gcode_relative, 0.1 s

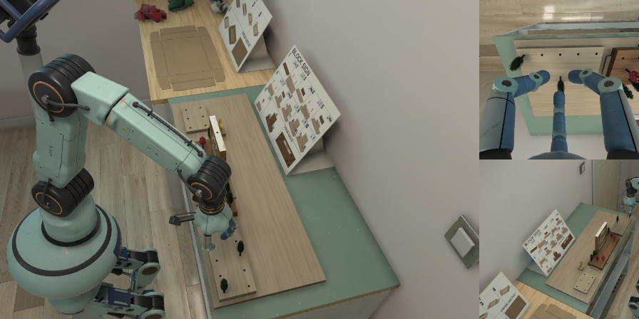R 337 -229 175, 2 1 -100, 52 86 2, 30, tips 0 -23 146, 20 11 147, -20 12 147. Base. Camera 257 -720 1033, 18 64 -74, 97 -25 2

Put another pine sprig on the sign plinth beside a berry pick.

G91 G1 X0.5 Y-22.8 Z-7.0 A0.0 B0.0 C0.0 S30.6
